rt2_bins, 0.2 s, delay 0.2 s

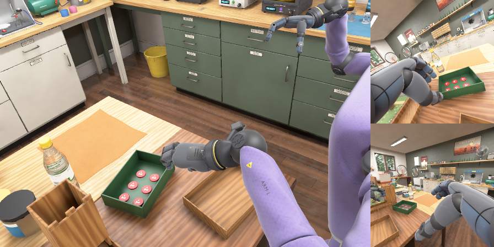R 475 -64 313, 2 76 -65, 90 27 35, 83, tips 17 -11 104, 26 92 107, 7 92 107. L 491 438 197, 45 -6 -89, -78 -52 -36, 36, tips 17 -14 106, 26 -66 107, 7 -66 107. Camera 124 791 711, 55 -57 -61, -77 -63 -10

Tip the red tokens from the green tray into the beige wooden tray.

0 128 128 128 128 128 128 0 128 128 128 128 128 128 128 128 128 151 124 98 143 132 118 144 128 128 128 128 128 128 128 128 128
